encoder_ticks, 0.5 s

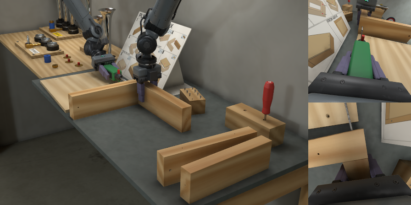R joints 57 9 -125 83 -46 -28 -121, 278 -53 38, 0 0 -100, 97 25 0, 42. L joints -8 40 -39 58 -46 45 159, 205 222 42, 25 -91 -34, -97 -26 -1, 46. Torso joints 741. Base. Camera -108 -1380 612, 27 88 -40, 95 -30 0
2700,2154,623,2995,1522,1733,667,42,1953,2499,1601,2712,1527,2564,3861,46,741,0,0,2048

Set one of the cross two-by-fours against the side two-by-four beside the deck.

2700,2149,624,2993,1511,1730,674,32,1951,2461,1639,2704,1490,2522,3832,36,741,0,0,2048
